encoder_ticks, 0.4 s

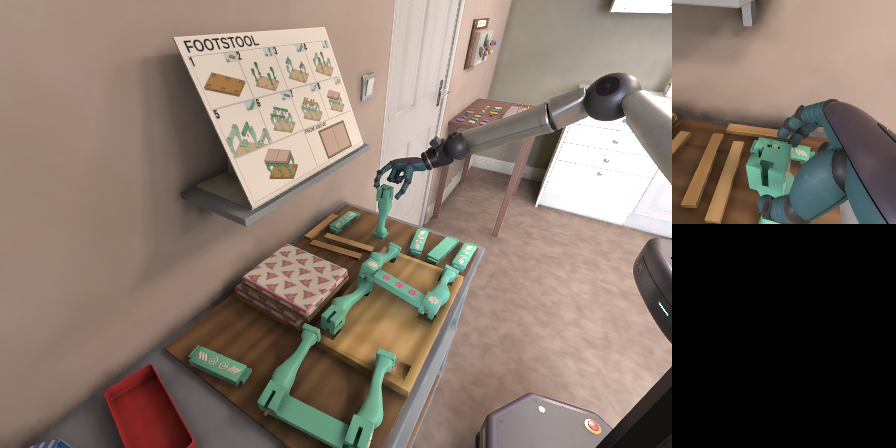R joints 54 70 38 63 35 24 -48, 722 -261 181, 32 51 -80, 93 -34 15, 61, tips 15 9 124, 24 85 125, 6 85 125, -10 41 66, -22 39 59. Torso joints 741. Base. Camera 544 661 659, 30 -78 -55, -93 -36 1
2660,2839,2477,2770,2448,2325,1502,61,15,9,124,24,85,125,6,85,125,-10,41,66,-22,39,59,741,0,0,2048

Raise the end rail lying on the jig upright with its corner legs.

2724,2753,2495,2862,2466,2296,1512,54,15,12,124,23,83,125,6,83,125,-10,40,66,-21,39,59,741,0,0,2048
